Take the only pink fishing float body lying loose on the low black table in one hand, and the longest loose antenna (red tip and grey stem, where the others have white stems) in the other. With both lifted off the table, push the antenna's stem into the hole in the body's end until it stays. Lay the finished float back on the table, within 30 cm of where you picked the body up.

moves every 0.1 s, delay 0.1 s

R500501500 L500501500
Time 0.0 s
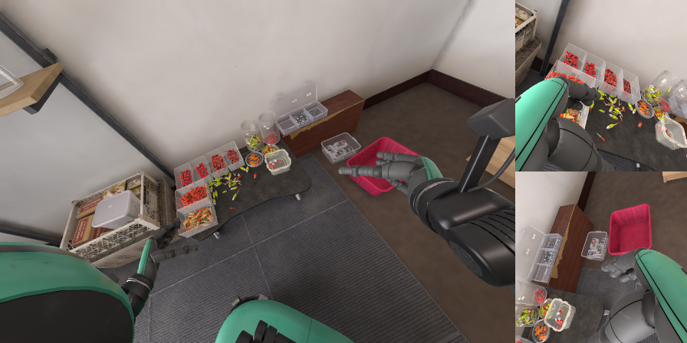C553 R541583305443550565582538543096t515488623i521606624m504606625r487607622l472604602e580596198 L420622286564546562572492431096t515512623i521394624m504394625r487393622l472396602e405545177

R500505500 L500504499
R500511500e500510504 L500510499e498500504
R500513500e501516507 L500512500e496500507
Re500514508 L500508501e497498506
R500498500 Le498496502
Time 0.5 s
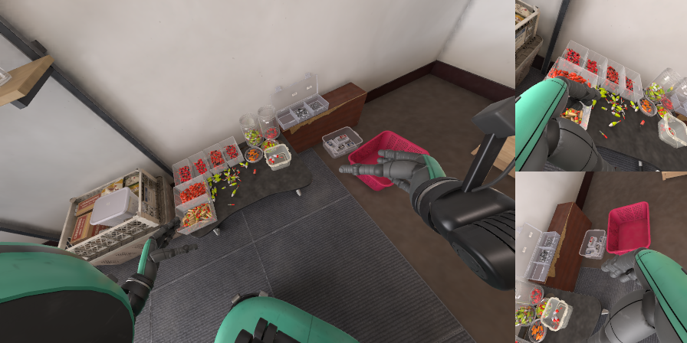C554 R542580308443550565582538543096t515488623i521606624m504606625r487607622l472604602e581595202 L421619289565546561571492430096t515512623i521394624m504394625r487393622l472396602e404540183

hold
L500500500
R500502500 L500501500
hold
Lm500501500
Li498500500m500515500r500508501l500501501
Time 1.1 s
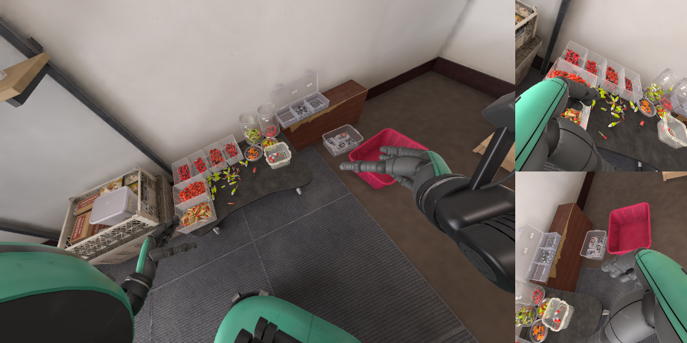C555 R539578304442550565582538544096t515488623i521606624m504606625r487607622l472604602e579593198 L418617284564546562572492431096t515512623i521394624m504394625r487393622l472396602e402537178

Li496500500m500547485r500538496l502520507
Li495500500m501556465r502563471l505552499
Li496500500m502544453r502555450l507563472
Lm502519463r502529450l505543453
Lr501506474l502516460
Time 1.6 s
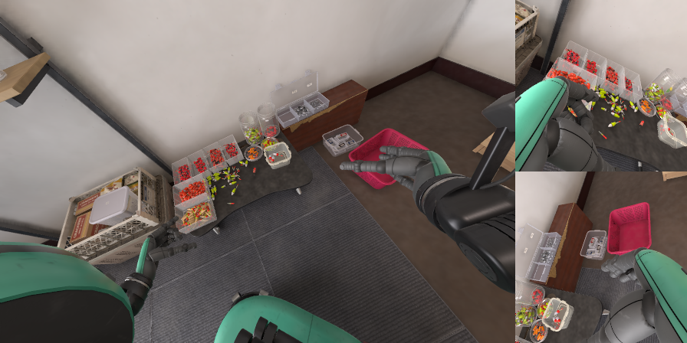C555 R539577304442550565582538544096t515488623i521606624m504606625r487607622l472604602e579593198 L418617284564546562572492431073t515512623i516395624m505454586r489458585l478456591e402537178

Lm501501494l500501483
Lr501500498l501500497
Rm500499500 Lm500500499l501500498
Ri498500500m500485500r500492501l500499501
Ri496500500m500453485r500462496l502480507 Lr500500498
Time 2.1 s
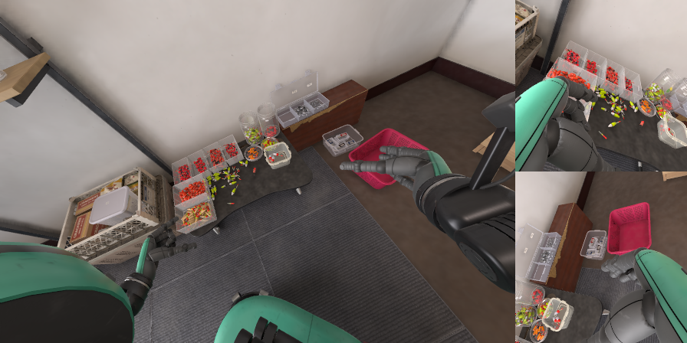C555 R539577304442550565582538544096t515488623i521606624m504603625r487605622l472604602e579593198 L418617284564546562572492431072t515512623i515395624m506456574r490460568l479462562e402537178

Ri495500500m501444465r502437471l505448499 Ll500500498
Rm502456453r502445450l507437472
Ri498500500m502481463r502471450l505457453
Rr501494474l502484460 Ll500499499
Rm501499494l500499483
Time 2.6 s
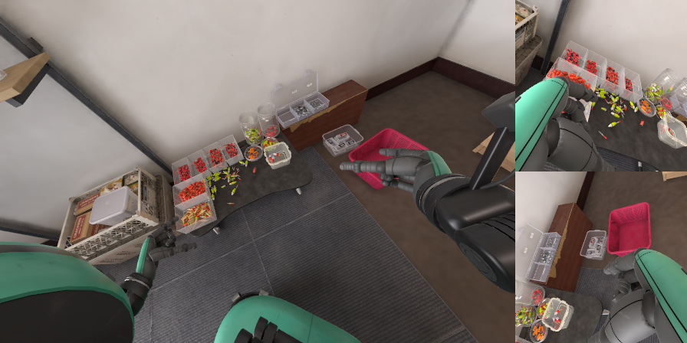C555 R539578304442550565582538544072t515488623i516605624m506544576r489540570l478538566e579593198 L418617284564546562572492431072t515512623i515395624m506456574r490460567l479461560e402537178

Rr501500498l501500497
Rl501500498 L500502500
L501504501500501502500
Rr500500498 L502508504500503505500
Rl500500498 L504513506499504508500
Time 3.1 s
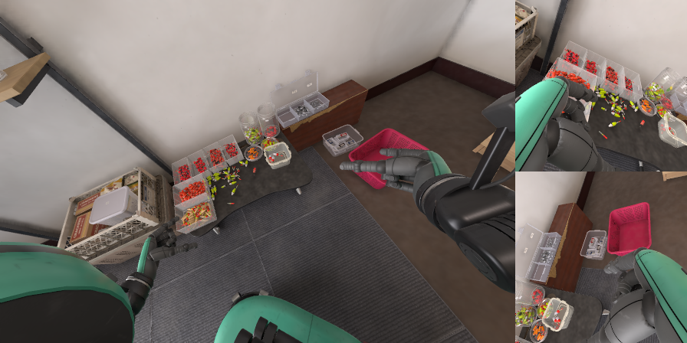C555 R539578304442550565582538544072t515488623i516605624m506544575r490540568l479538561e579593198 L419618285564548560571494430072t515512623i515395624m506456574r490460567l479461559e402539178

L506518509499506511500e501516503
L507521511499508515500e501520506
Rl500501499 L509525514498510518500e504525506
L512528517498512520500e505530510
L514529521498514522500
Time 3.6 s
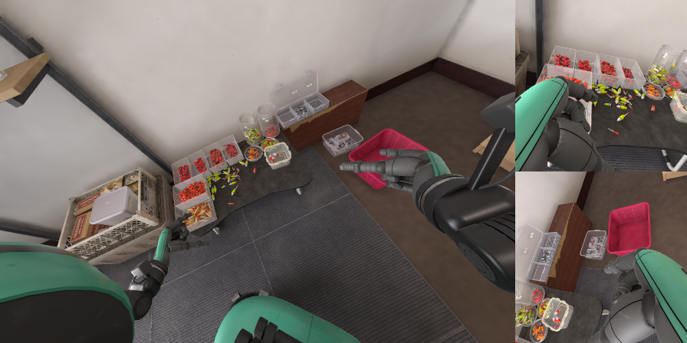C555 R539577304442550565582538544072t515488623i516605624m506544575r490540567l479539559e579592198 L423631292556567549558511419072t515512623i515395624m506456574r490460567l479461559e403553182

L515531523498517524500
L516530526499519526500e509537519
L518528529500521527500e512538522
L521526532500522527500e514538526
L521522534501524527500e515536530
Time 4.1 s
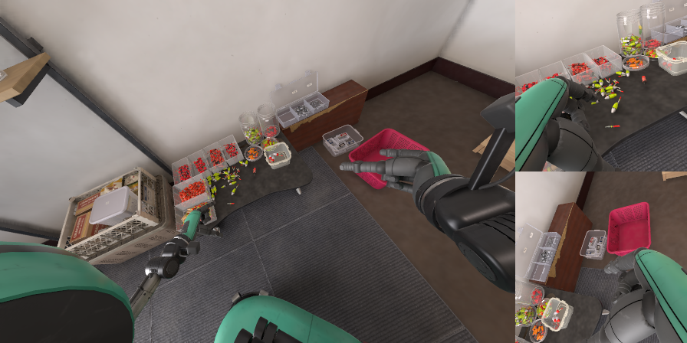C555 R539578304442550565582538544072t515488623i516605624m506544575r490540567l479539559e579593198 L430646304536588532520526406072t515512623i515395624m506456574r490460567l479461559e407569191

L521519535501526527500e516534532
L522514537502527527500e517531535
L522509538503527526500e517527536
L522504537504527524500e517523537
L521500536505527523500e517519536
